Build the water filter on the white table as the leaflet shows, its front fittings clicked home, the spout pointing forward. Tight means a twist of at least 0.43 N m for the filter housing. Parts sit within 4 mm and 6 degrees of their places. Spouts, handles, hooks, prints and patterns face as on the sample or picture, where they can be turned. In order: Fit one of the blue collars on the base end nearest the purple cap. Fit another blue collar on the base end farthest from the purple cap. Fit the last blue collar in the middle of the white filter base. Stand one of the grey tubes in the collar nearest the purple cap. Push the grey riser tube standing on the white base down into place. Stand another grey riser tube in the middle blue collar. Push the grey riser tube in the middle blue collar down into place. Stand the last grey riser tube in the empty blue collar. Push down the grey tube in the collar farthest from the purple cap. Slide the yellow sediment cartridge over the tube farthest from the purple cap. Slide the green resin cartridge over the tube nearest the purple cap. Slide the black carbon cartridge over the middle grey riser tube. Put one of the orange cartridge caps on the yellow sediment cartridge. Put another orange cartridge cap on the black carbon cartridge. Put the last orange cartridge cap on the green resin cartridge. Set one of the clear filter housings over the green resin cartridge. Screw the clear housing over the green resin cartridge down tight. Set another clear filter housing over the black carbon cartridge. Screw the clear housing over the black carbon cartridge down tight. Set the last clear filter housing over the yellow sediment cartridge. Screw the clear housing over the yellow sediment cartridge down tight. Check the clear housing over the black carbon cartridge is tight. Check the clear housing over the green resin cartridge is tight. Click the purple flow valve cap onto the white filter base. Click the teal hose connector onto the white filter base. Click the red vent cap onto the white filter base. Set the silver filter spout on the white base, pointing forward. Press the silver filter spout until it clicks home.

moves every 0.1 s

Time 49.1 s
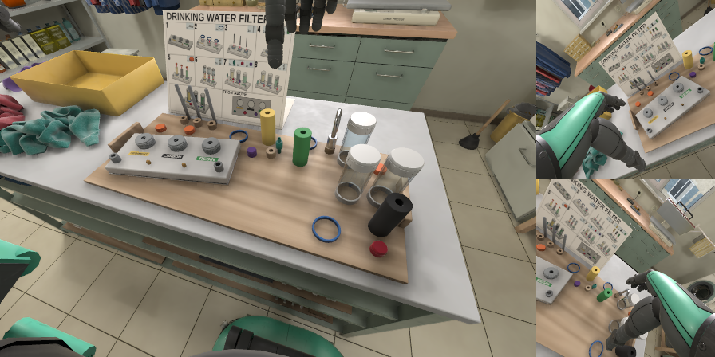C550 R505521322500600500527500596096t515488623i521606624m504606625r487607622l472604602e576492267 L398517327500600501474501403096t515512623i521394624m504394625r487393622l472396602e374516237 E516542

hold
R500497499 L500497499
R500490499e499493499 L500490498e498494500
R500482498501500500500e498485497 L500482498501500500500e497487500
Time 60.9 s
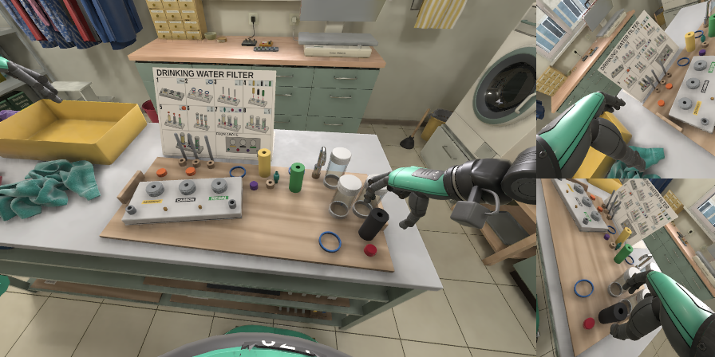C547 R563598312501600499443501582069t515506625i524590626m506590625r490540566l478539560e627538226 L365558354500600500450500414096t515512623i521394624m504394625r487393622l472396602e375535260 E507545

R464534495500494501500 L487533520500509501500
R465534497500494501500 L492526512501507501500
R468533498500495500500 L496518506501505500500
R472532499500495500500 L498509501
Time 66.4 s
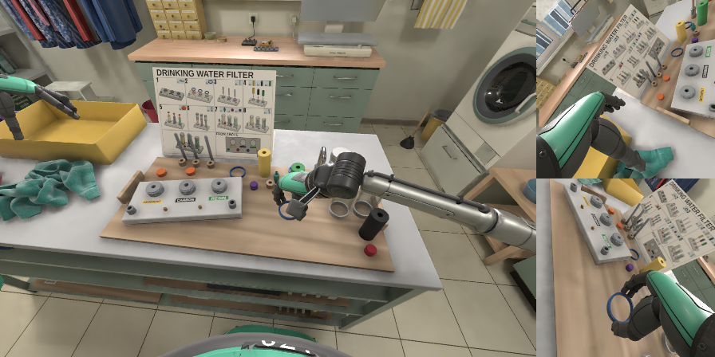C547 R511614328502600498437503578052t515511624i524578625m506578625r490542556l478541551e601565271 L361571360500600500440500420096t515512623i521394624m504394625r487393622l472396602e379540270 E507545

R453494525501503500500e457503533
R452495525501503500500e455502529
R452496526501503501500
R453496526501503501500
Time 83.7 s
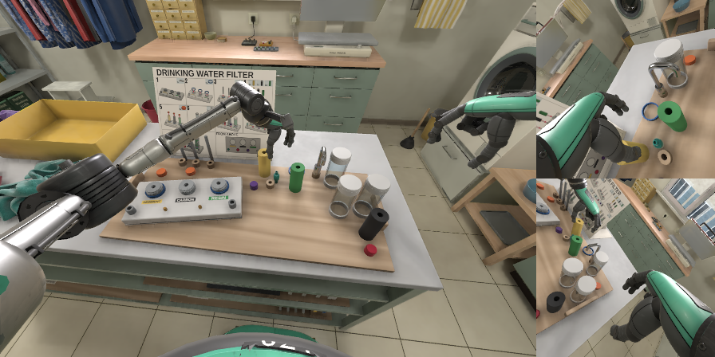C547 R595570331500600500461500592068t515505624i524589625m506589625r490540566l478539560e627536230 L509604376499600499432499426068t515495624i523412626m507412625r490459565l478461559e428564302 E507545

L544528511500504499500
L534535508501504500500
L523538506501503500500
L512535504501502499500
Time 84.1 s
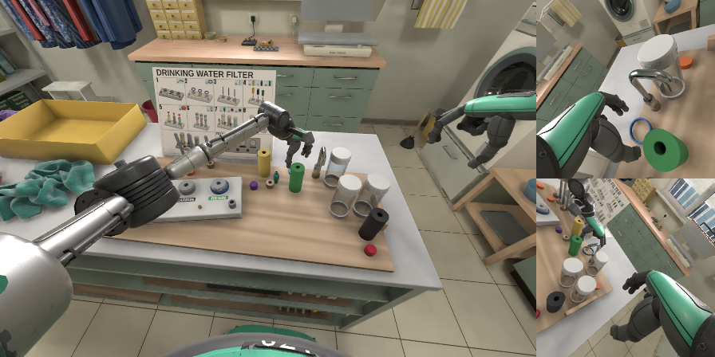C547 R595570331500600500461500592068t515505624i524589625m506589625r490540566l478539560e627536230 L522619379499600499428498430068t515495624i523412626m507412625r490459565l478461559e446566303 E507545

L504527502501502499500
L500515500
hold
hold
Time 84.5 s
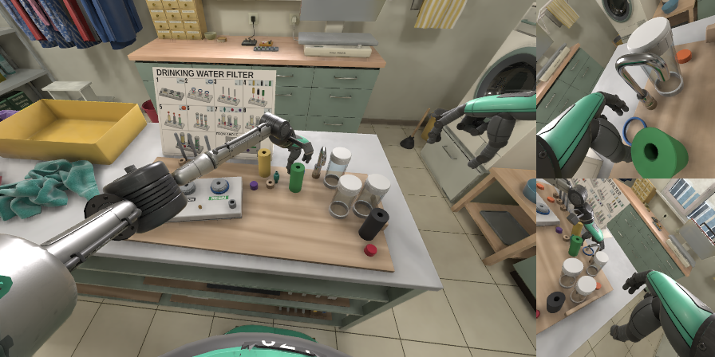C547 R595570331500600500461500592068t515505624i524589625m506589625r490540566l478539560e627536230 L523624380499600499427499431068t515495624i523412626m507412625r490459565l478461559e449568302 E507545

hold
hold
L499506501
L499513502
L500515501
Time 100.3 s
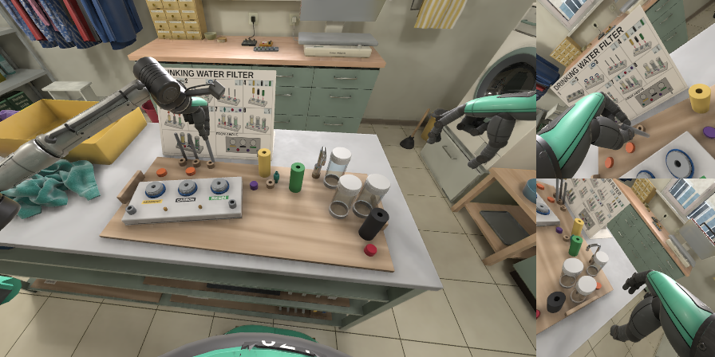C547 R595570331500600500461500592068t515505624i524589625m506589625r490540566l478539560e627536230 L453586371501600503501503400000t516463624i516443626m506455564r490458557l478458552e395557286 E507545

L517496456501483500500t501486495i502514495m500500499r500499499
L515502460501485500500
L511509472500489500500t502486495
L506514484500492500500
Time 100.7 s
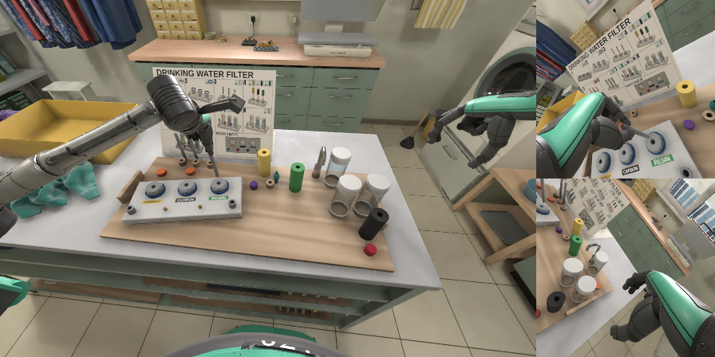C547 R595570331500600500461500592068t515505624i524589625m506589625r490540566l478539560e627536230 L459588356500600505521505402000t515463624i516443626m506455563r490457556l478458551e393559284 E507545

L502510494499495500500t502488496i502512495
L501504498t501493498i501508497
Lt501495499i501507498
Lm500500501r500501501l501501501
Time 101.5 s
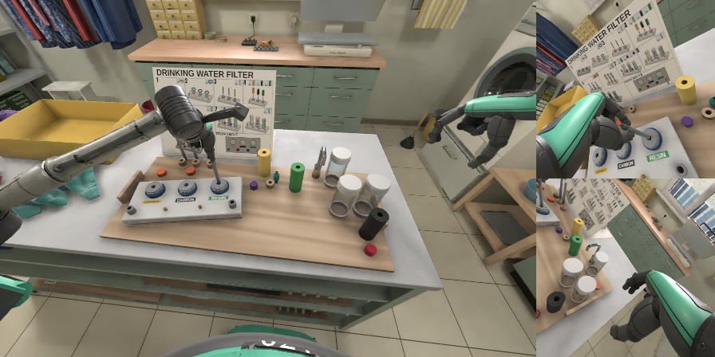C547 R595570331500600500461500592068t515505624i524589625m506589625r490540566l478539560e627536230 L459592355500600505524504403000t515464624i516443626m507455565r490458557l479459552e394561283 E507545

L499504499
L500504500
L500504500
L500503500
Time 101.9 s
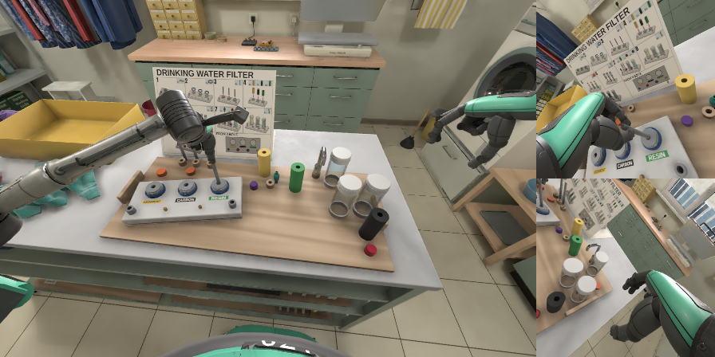C547 R595570331500600500461500592068t515505624i524589625m506589625r490540566l478539560e627536230 L459593355500600505524504403000t516464624i516443626m506455565r490458557l479459552e394561283 E507545

Lt500492498l500500501
Lt500491497i501509497m500500499
Lt501490497i502510496r500499499l500499500
Lt501489497i502512496m500500498l500499499
L500500501i502511496
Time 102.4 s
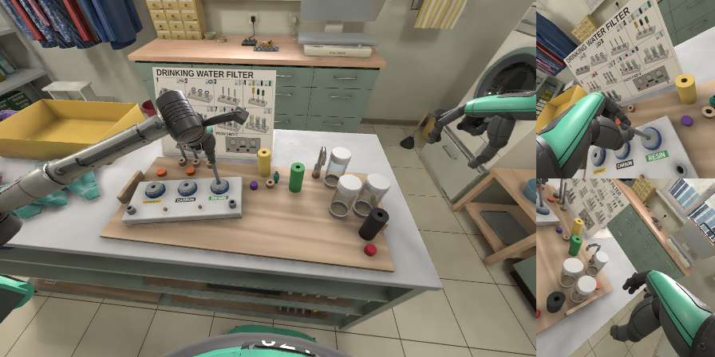C547 R595570331500600500461500592068t515505624i524589625m506589625r490540566l478539560e627536230 L459593355500600505524504403000t515463624i516444625m507455564r490457557l478458552e394561283 E507545

Lt501492497i501508497
L500500501t500497499i500503499m500500501
Lt500501500i500499500l500500501
Lt500501500i500499500
Lt500502500i500498500
Lt501502500i500498500
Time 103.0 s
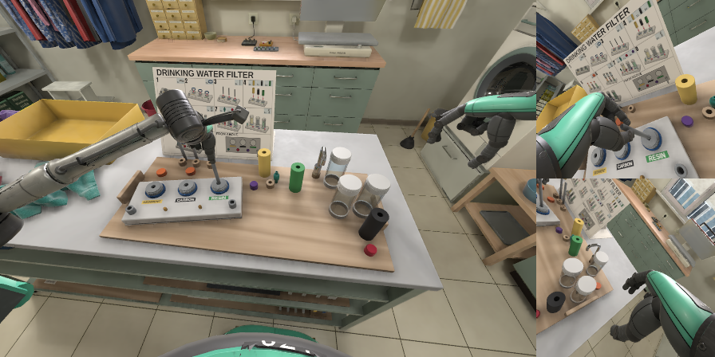C547 R595570331500600500461500592068t515505624i524589625m506589625r490540566l478539560e627536230 L459593355500600504524504403002t515465624i516441626m507455564r490457557l478458552e394561283 E507545

Lt500506500i499494500m500501501r500501502l500501501
Lt500505500m500502504r500502504l501502503
Lm500501503r500500504l500501503
Lm500502505r500500504l501501505
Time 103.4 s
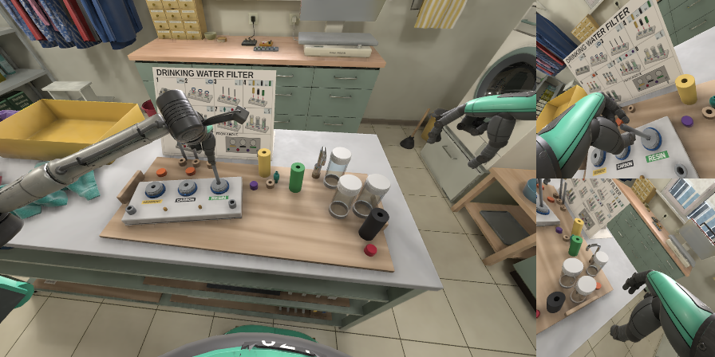C547 R595570331500600500461500592068t515505624i524589625m506589625r490540566l478539560e627536230 L459593355500600504524504403009t515470624i515436626m507456568r490458560l478460555e394561283 E507545

L500498500m500502504r500500504l501501504
L500491500499500500500m500501504r500501502
L500484500498500500500r500500502
L499481500497500500500m500499502r500500502l500500501e502491507
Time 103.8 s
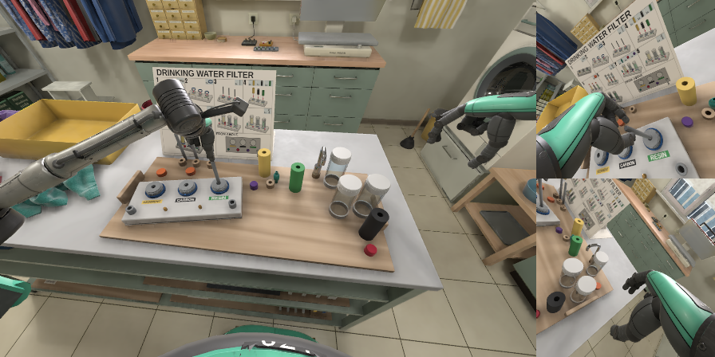C547 R595570331500600500461500592068t515505624i524589625m506589625r490540566l478539560e627536230 L460589355501600503524502403009t515470624i515435626m507458572r490458564l479461559e395561284 E507545

L499483501497500501500
L499490501498500501500r500501501
L500496500m499499501r500501501
Lm499499501
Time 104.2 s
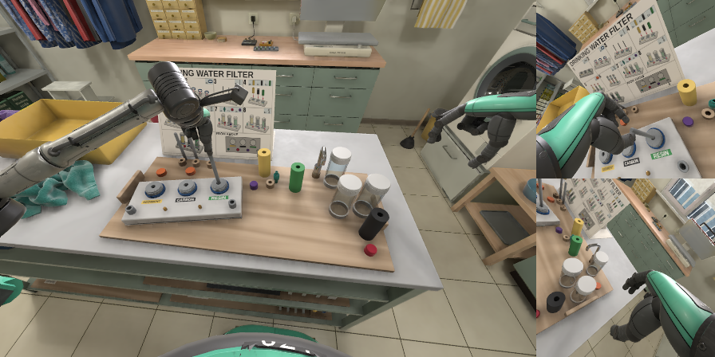C547 R595570331500600500461500592068t515505624i524589625m506589625r490540566l478539560e627536230 L459585355500600500524500403009t515470624i515435626m506457573r490459565l478461559e395558286 E507545

Lt500497500i500504500r500501501
Lt500495500i501506500
Li501506500m500500501
Lt500496500i501507500
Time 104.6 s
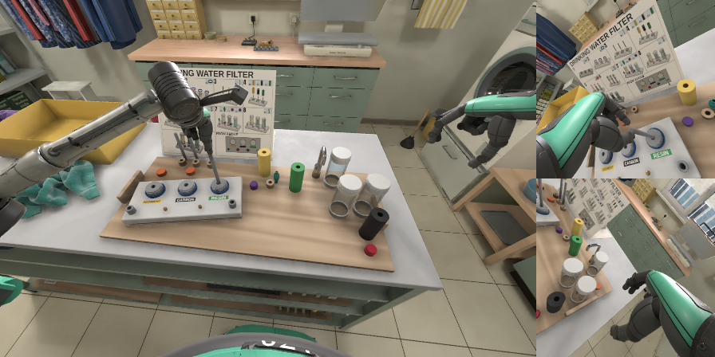C547 R595570331500600500461500592068t515505624i524589625m506589625r490540566l478539560e627536230 L459585355500600500524500403002t515466624i516441626m506457574r490460566l478461559e395558286 E507545

Lt500496500i500506500
Lt500496500i500506500
Lt500496500i501506499
Lt500496500
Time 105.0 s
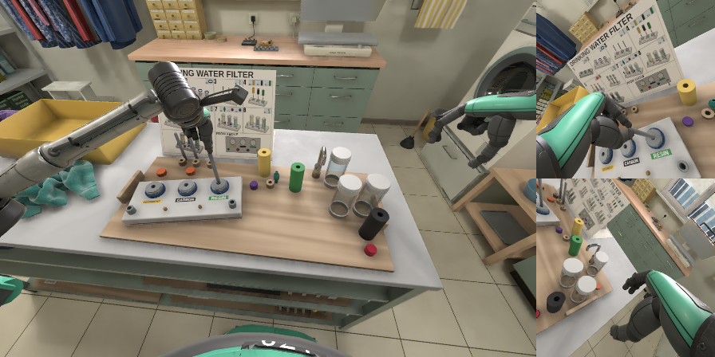C547 R595570331500600500461500592068t515505624i524589625m506589625r490540566l478539560e627536230 L459585355500600500524500403000t515462624i517448626m506457574r490460566l478461559e395558286 E507545

L500500500t500495500
L499504500t500497500
L499508500t501495498i501506498m500500499r500500499l501500499
L499510500m500500497r500500497l501500498
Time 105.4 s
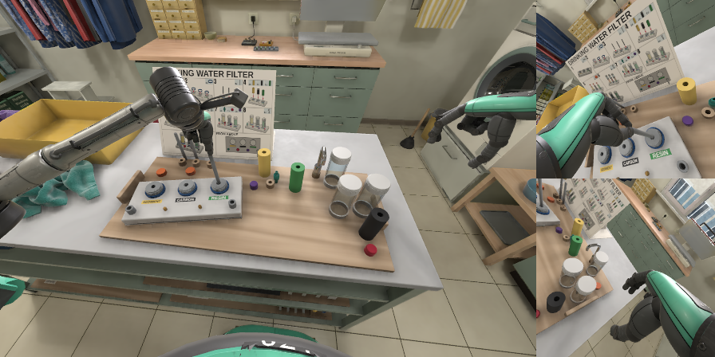C547 R595570331500600500461500592068t515505624i524589625m506589625r490540566l478539560e627536230 L459587355500600500524500403000t515460625i517449626m506457574r490460566l479461559e395559285 E507545

L499509500t500496498l500500497
L499511499t500493498i501507498m500500497r500500497
L499515499i501508498m500500497r500500497l500500498
L499518500m500500497r500500497l501499498
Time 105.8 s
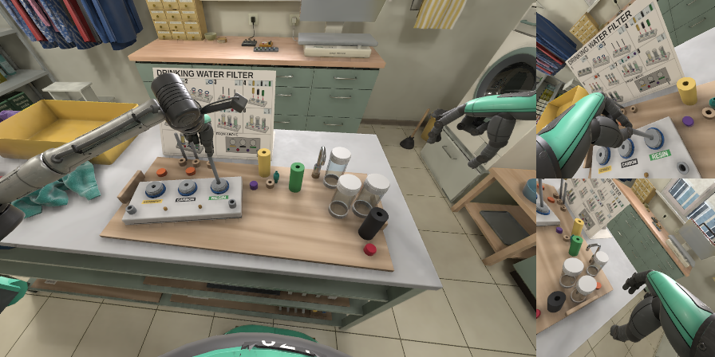C547 R595570331500600500461500592068t515505624i524589625m506589625r490540566l478539560e627536231 L459589356500600501524501403000t513458624i517450625m506457570r490460562l479461556e395560286 E507545

L498521500m500500497r500500497l501499498
L498514502i500505498m500500497l500499498
L499508500t502497499i500503499r500499498
L500504498m500499499r500498499
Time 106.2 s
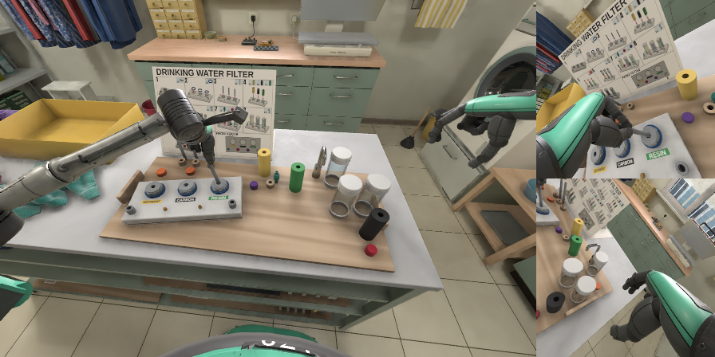C547 R595570331500600500461500592068t515505624i524589625m506589625r490540566l478539560e627536230 L458595355500600500524500403000t513460624i517449625m506457567r490460559l478460554e394561283 E507545

Lr500499500l500500501
L500500500m500500501
Lt503495499
Li501506498
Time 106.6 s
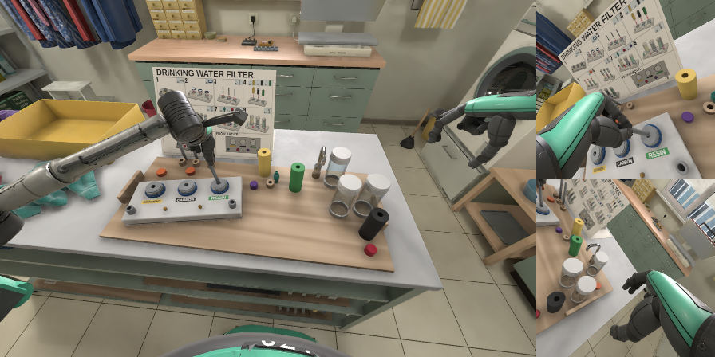C547 R595570331500600500461500592068t515505624i524589625m506589625r490540566l478539560e627536230 L458596355500600500524500403000t513460624i517450625m506456567r490459560l478460554e394561283 E507545

Lt502494498l501500499
L501498500t502493498i501507498m500499499r499499499
L502496500t502496499i501504499m500499498
L501496500t502498499i500502499m500500499
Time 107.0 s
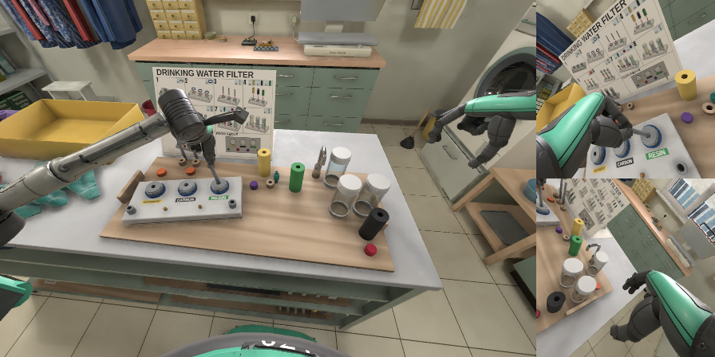C547 R595570331500600500461500592068t515505624i524589625m506589625r490540566l478539560e627536230 L459595355500600500524500403000t513460624i517450625m506456566r490458559l479459554e395561284 E507545

Lt502506500i499492501m500501503r500500502l500500502
Lt502514500i498482501m500501507r500501505l500500503
Lt502516500i499480500m500500507r500501503l500501503
Li499485500m500500502r500500502
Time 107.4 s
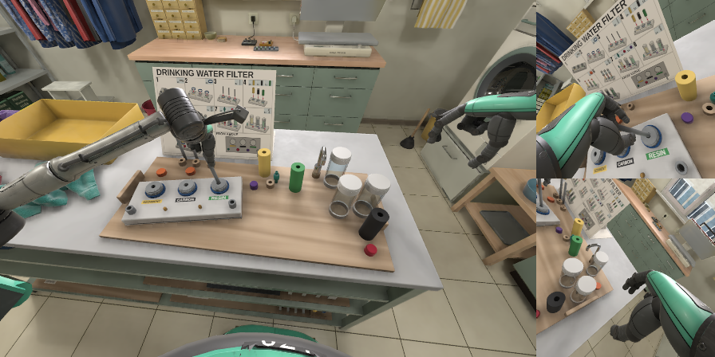C547 R595570331500600500461500592068t515505624i524589625m506589625r490540566l478539560e627536230 L459594355500600500524500403014t515474624i516433626m506457573r490459563l478460557e395561284 E507545

Lt500506500m500500502r500500502l500500502
Ll500500502
Lr500500502
Lr500500502
Ll501500501
Lr500501501
Ll501501501
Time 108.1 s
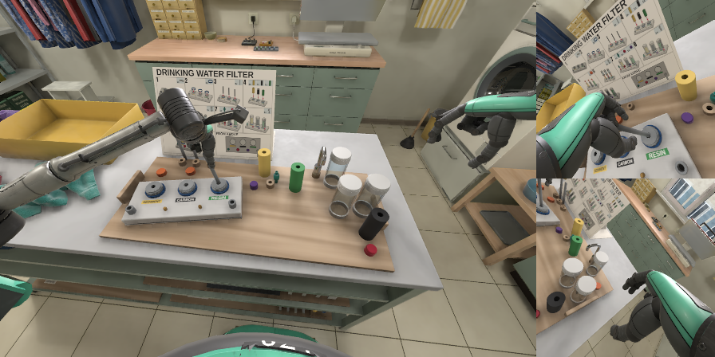C547 R595570331500600500461500592068t515505624i524589625m506589625r490540566l478539560e627536230 L459594355500600500524500403020t515477624i515429626m506457574r490460566l479461560e395561284 E507545

hold
L499499500t500499500i500502500
L496498501t500495499i500506499m500500499r500500499l500500499
L493498502t500498500i500503500m500500501r500499500l500499500
L492498502t500497500i500503499m500499500
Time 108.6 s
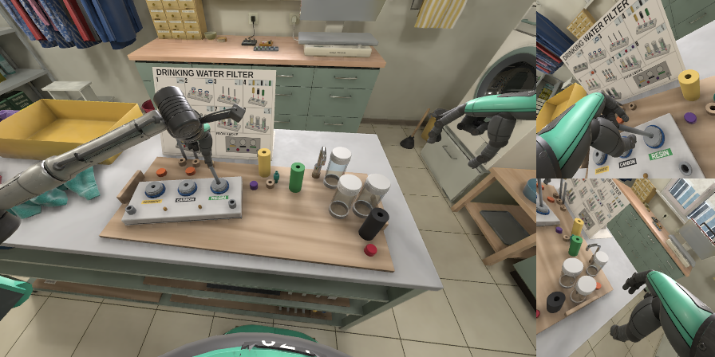C547 R595570331500600500461500592068t515505624i524589625m506589625r490540566l478539560e627536230 L457594356500600500524500403015t515475624i515432626m506457574r490460566l479461559e394561283 E507545

L494498501t501493499i501507498m500500499r500500498l500500499
Lt501500500i500501500m500499500r500501500l500501500
Lt500496499i500505499m500500499r500500499l500500499
Lt499501501i499497501m500500501r500500501l500500501
Lt499498501i499502501
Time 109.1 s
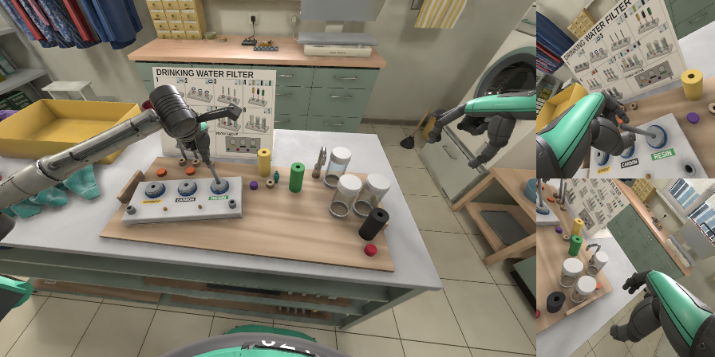C547 R595570331500600500461500592068t515505624i524589625m506589625r490540566l478539560e627536230 L456594356500600500524500403010t515471624i516435625m506456573r490460565l478461559e393560282 E507545

Lt500498501
Lt500495500i500504500
Lt500495500i501506500
Lt500495500i501506500
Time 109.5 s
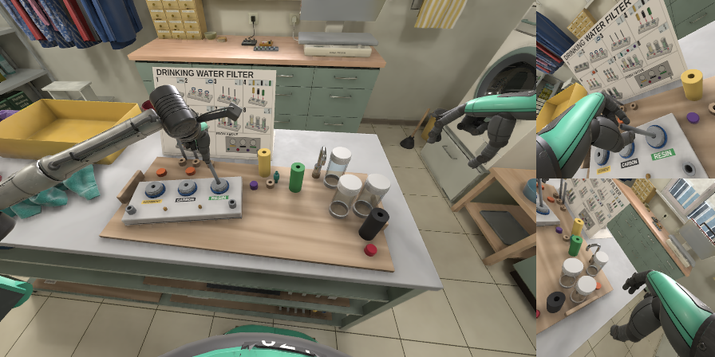C547 R595570331500600500461500592068t515505624i524589625m506589625r490540566l478539560e627536230 L456594356500600500524500403004t515466624i516440626m506457574r490460566l478461560e393560282 E507545

Lt500496500i501505500
Lt500495500i501506500
Lt500499499i500503499
Lt501494498i501508497m500500499r500500499l501500499
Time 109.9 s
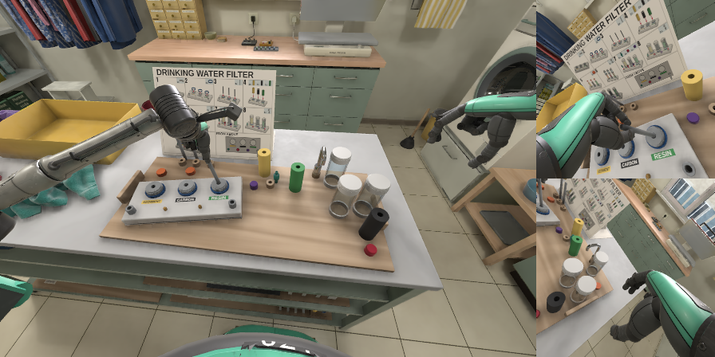C547 R595570331500600500461500592068t515505624i524589625m506589625r490540566l478539560e627536230 L456593356500600500524500403000t515465625i516443626m506457574r490460566l478461560e393560282 E507545

Lt501489496i502512495m500500497r500500497l501500497
Lt501487495i502513495
Lt501486495m500500497r500500497
L503499499m500500497r500500497l501500497
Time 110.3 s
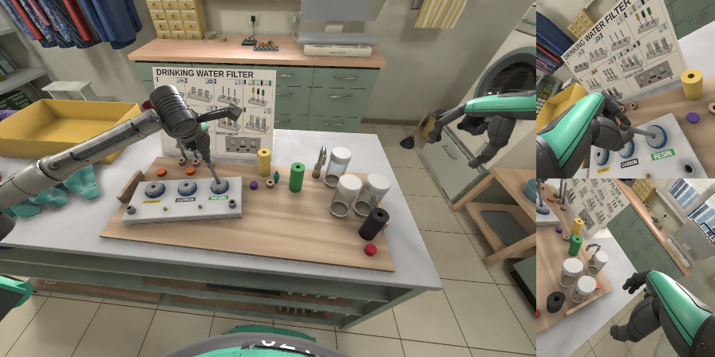C547 R595570331500600500461500592068t515505624i524589625m506589625r490540566l478539560e627536230 L456594356500600500524500403000t515464624i516444625m506456571r490460563l479461557e393560282 E507545

L506499499m500500497
L507499499t501492498i501508498m500500497r500500497
L507499498t501494498i501506498m500500497r500500497l500500498
L506501498m500500497r500499498l500499498
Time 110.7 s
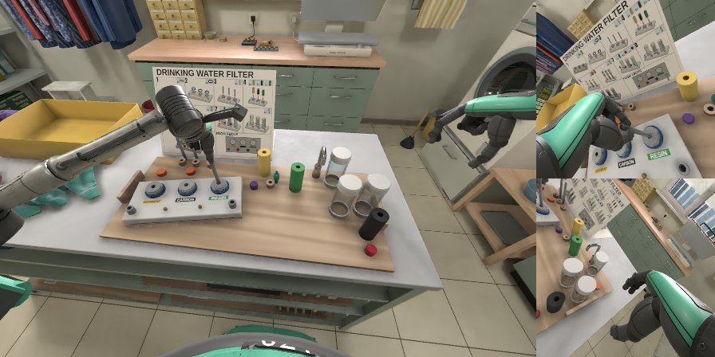C547 R595570331500600500461500592068t515505624i524589625m506589625r490540566l478539560e627536230 L459593356500600500524500403000t515464624i516444626m506456567r490460559l479461554e394561284 E507545

L504502499
Lm500499498
L500502500t501492498i501508497r499499499l500499499
Lt502491498i502509497m500499498
Lt502489497i502510497r500499498
Lt502487496i502512496l500499499
L500503499t502486495i502514495m500500499r500499499
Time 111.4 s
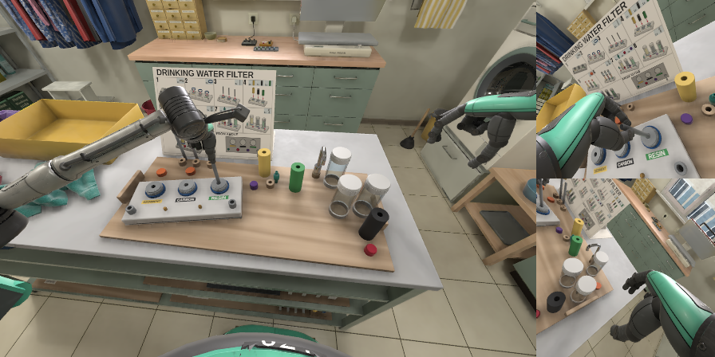C547 R595570331500600500461500592068t515505624i524589625m506589625r490540566l478539560e627536230 L459594356500600500524501403000t515464624i517444626m506455564r490458557l478459552e395561284 E507545

L501504499
L501503499r499499499
L501502499t501490497i501510496r500499499
Lt500497499i500504499r501500500
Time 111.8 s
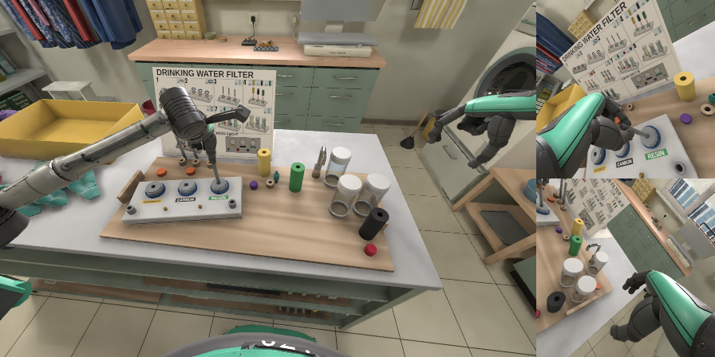C547 R595570331500600500461500592068t515505624i524589625m506589625r490540566l478539560e627536230 L460594355500600501524501403000t515463624i516444625m506455563r490458556l478458551e395562284 E507545

Lt500501500i500499500r500501500
Lt500501500i500499500
Lt500502500i500498500
L499501500t501502500i500498500
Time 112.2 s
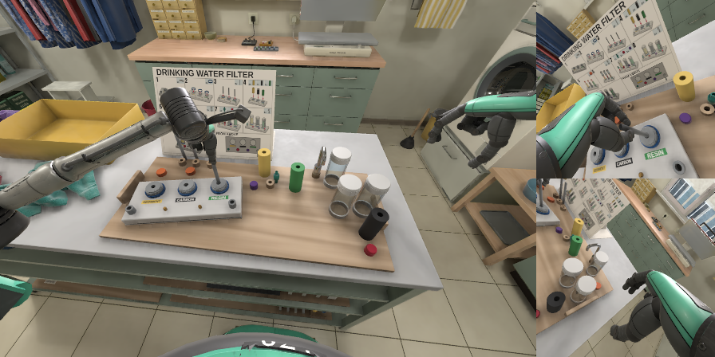C547 R595570331500600500461500592068t515505624i524589625m506589625r490540566l478539560e627536230 L460594355500600500524500403002t515465624i516442626m506455563r490458556l478458551e395562284 E507545

Lt500506500i499493500m500500502r500500502l500501501
Lt500506500i499493500m500499504r500501504l500500503
Lm500500505l500501504
Lm500502507r500501506l501503504
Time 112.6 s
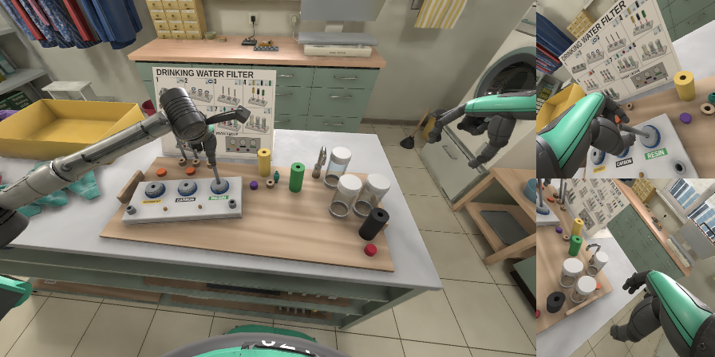C547 R595570331500600500461500592068t515505624i524589625m506589625r490540566l478539560e627536230 L460594355500600500524500403012t515471624i515435626m507455567r490459560l478459554e395562284 E507545

L500498500l501502504
L500491500r500500504
L500483500m500500502r500500502l500500503
L500479500m500500502r500500502
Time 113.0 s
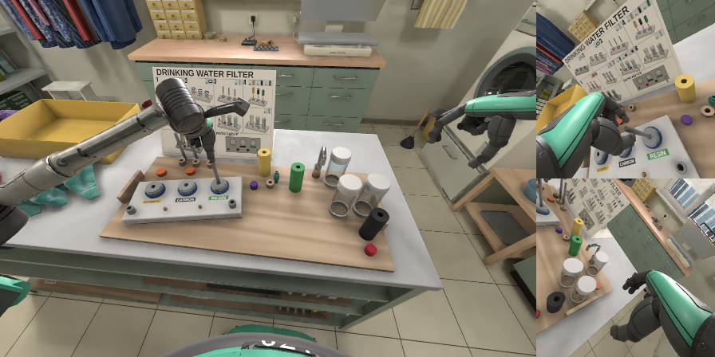C547 R595570331500600500461500592068t515505624i524589625m506589625r490540566l478539560e627536230 L460589355500600500524500403011t515472624i515435626m507457572r490460565l479461559e395561285 E507545

L500481499m500500502e500491504
L500488499
L500496500
hold
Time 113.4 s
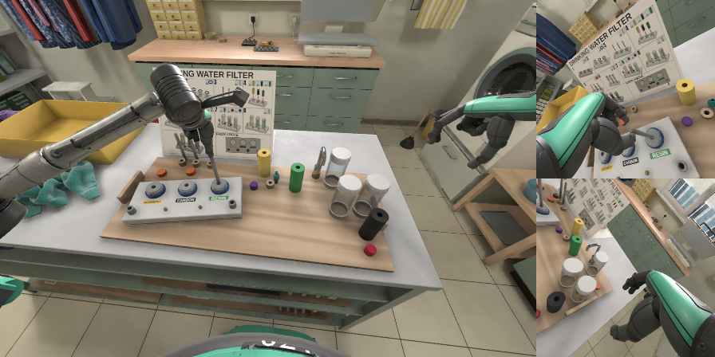C547 R595570331500600500461500592068t515505624i524589625m506589625r490540566l478539560e627536230 L460586355500600500524500403011t515472624i515435626m507457574r490460566l478461559e396559286 E507545

hold
L499500500
L498500499t500498501i500504500
L498500499t500496500i500506500
Lt500495500i500506500
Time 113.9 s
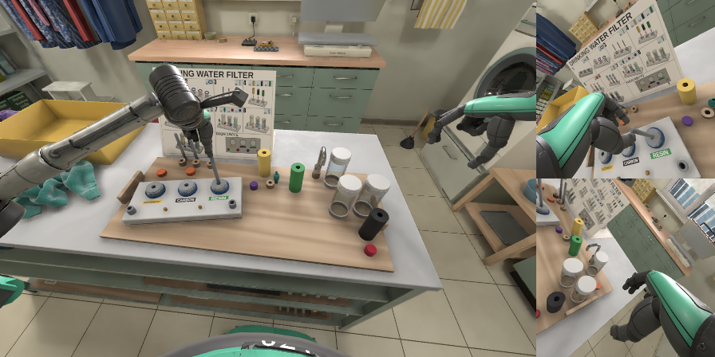C547 R595570331500600500461500592068t515505624i524589625m506589625r490540566l478539560e627536230 L459586355500600500524500403008t515470625i515438626m507457574r490460566l478461559e395559286 E507545

Lt500494500i501506500
Li501506500
Lt500496500i501506500
Lt500495500i501506500
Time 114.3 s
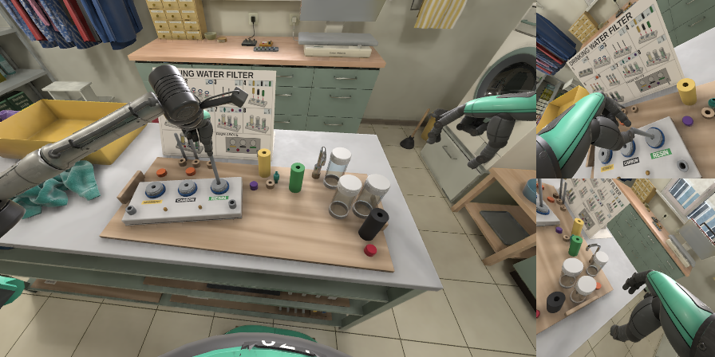C547 R595570331500600500461500592068t515505624i524589625m506589625r490540566l478539560e627536230 L459586355500600500524500403000t515465625i516445626m507457574r490460566l478461559e395559286 E507545

Lt500495500i500505499
L500500500t500495500
L500502500i500502499
L500505500t500495499i500502500
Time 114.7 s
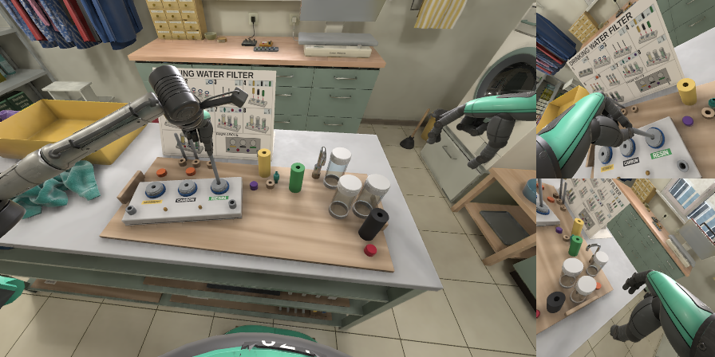C547 R595570331500600500461500592068t515505624i524589625m506589625r490540566l478539560e627536230 L459586355500600500524500403000t515462625i517450625m507457574r490460566l478461559e395559286 E507545

L500507500t500496499i500500501
L500507500t500495499i500501500
L500507500t501491497i501507498m500500498r500500498l501500498
L499509500t501490497i502511496m500500497r500500497
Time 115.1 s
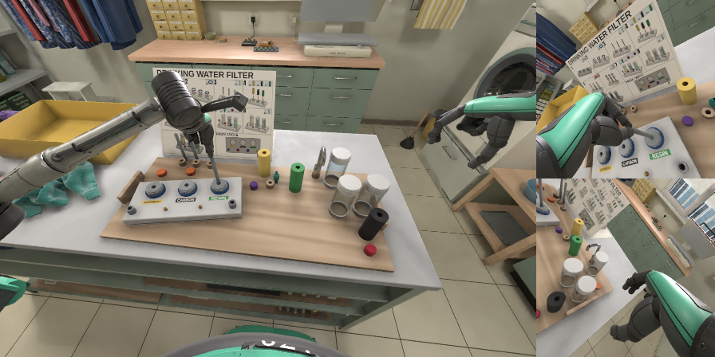C547 R595570331500600500461500592068t515505624i524589625m506589625r490540566l478539560e627536230 L459588356500600501524501403000t514460625i517449626m507457573r490460565l479461559e395559286 E507545

Lm500500497l501500497
Li501508497m500500497r500500497
Lm500500497r500500497l500500498
Lm500500497l500500498
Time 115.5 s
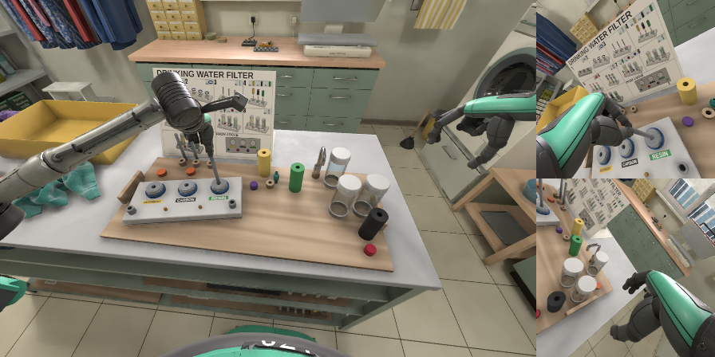C547 R595570331500600500461500592068t515505624i524589625m506589625r490540566l478539560e627536230 L459588356500600501524501403000t514460625i517449625m507457568r490460561l479461555e395559285 E507545

L500509500m500500497r500500497l500499498
L500512500
L500514500m500500497r500499498l500499498
L500517499i502511496m500499498
L500519499
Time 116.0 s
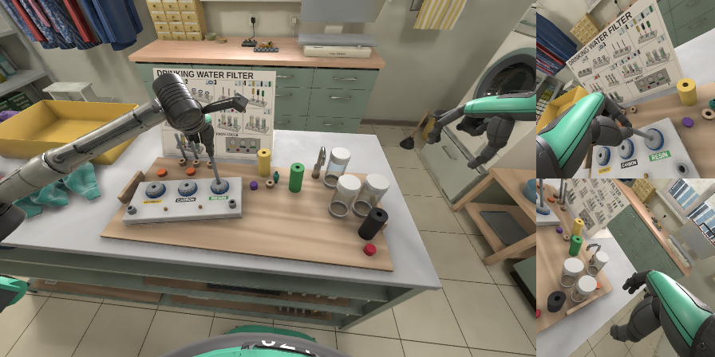C547 R595570331500600500461500592068t515505624i524589625m506589625r490540566l478539560e627536231 L459588357500600502524502403000t514460625i517449625m507456565r490459559l479460553e395560286 E507545

L499519499m500499499r500499499l500499499
hold
hold
hold
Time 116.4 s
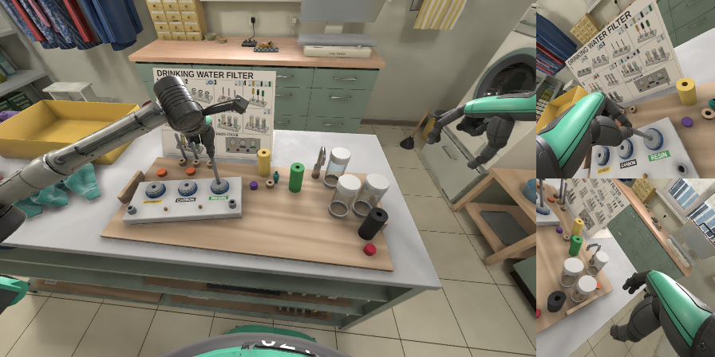C547 R595570331500600500461500592068t515505624i524589625m506589625r490540566l478539560e627536231 L459589356500600502524502403000t514460625i517449625m507455564r490459558l478459552e395560286 E507545

L498519499
L498522499
L498524499
L498524499
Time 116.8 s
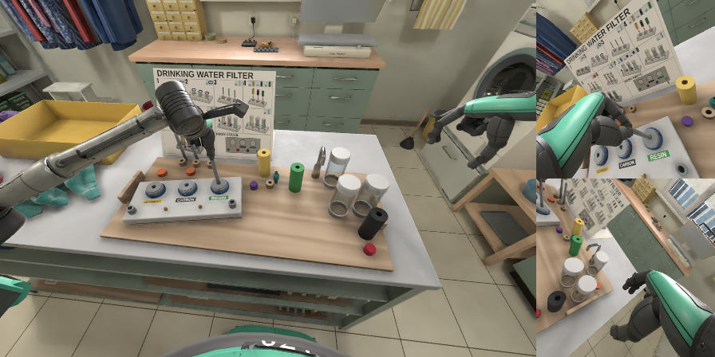C547 R595570331500600500461500592068t515505624i524589625m506589625r490540566l478539560e627536231 L459591356500600502524502403000t514460625i517449625m507455564r490459558l478459552e395561285 E507545

hold
hold
L498520499
L498521499497500500500
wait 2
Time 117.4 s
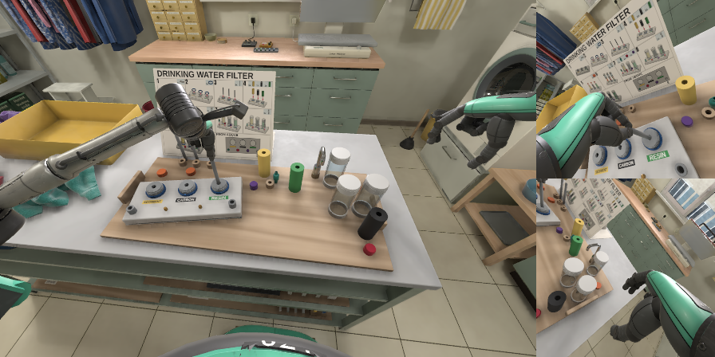C547 R595570331500600500461500592068t515505624i524589625m506589625r490540566l478539560e627536231 L459592357501600503524502403000t513460625i517449625m507455564r490459558l478459552e394561285 E507545

L499506500
L499490501497501501500t502493498i501508497r500499500
L493477511499505500500t500498499i500502499
L486470520500510500500t500503500i499495501m500501503r500500502l500501502
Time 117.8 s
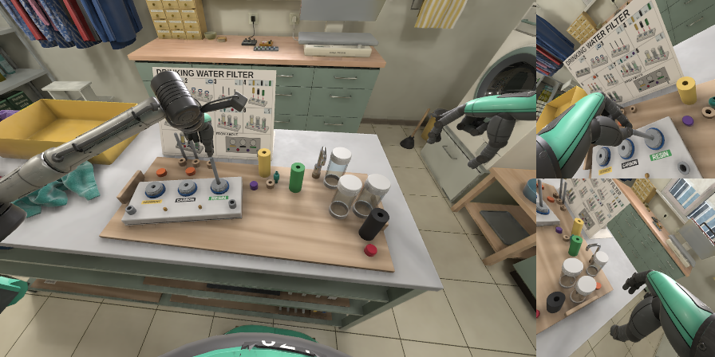C548 R595570331500600500461500592068t515505624i524589625m506589625r490540566l478539560e627536229 L458587357500600500521500402000t513460625i517451625m507455564r490458558l478459552e395559285 E507545

L478479529500513500500t501508500i499490501m500500506r500501505l500501504
L473492536500514500500t502512500i499486500m500501507r500501504
L470503541500513500500t502512500i499486500m500500506r499500504l500500503
L469509543501513500500m500500502r500500502
